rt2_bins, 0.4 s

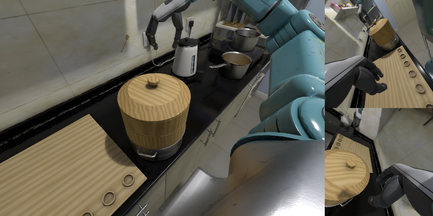R 457 -404 353, 2 0 -100, 64 77 2, 46, tips 15 16 124, 21 77 125, 4 78 125. L 401 220 250, 0 0 -100, -36 93 0, 19, tips 15 -30 125, 21 -64 126, 4 -64 125. Base. Head -46 46. Camera 132 -58 545, 49 -50 -72, -72 -70 0

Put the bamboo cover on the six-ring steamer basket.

1 128 128 128 128 128 128 131 128 128 128 128 128 128 128 128 128 128 128 128 128 128 128 205 128 128 128 128 128 128 128 128 128 128 128 128 128 128
